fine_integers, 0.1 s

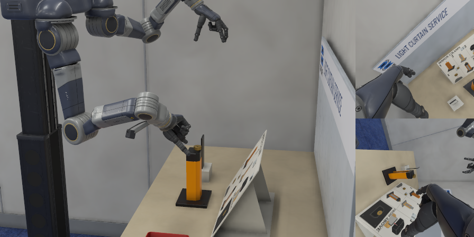R 489 -191 313, 62 15 -77, -24 97 0, 70, tips 15 -11 123, 16 104 124, 7 43 74, -10 40 66, -21 39 60. L 496 324 592, 0 0 -100, -100 9 0, 96, tips 15 11 123, 24 -104 125, 6 -105 125, -10 -40 66, -21 -39 59. Base. Camera 773 -1722 871, -19 94 -29, 98 19 -1
48939,-19139,31335,-2992,24299,1056,6978,1520,-1086,12330,1556,10439,12408,660,4345,7402,-1019,3985,6597,-2108,3873,6007,49626,32417,59221,21127,-23189,-20,9600,1522,1101,12340,2367,-10387,12483,592,-10505,12528,-990,-4025,6613,-2107,-3940,5947,0,0,0

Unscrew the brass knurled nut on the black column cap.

48977,-19066,31290,-2960,24228,1120,6190,1518,-431,12479,1556,9783,12559,662,4344,7391,-995,4004,6657,-2072,3874,6001,49541,30081,55233,18199,-25543,-41,7724,1521,-153,12450,2361,-8946,12548,592,-9248,12530,-977,-4039,6667,-2143,-3933,5960,5,-1,-1
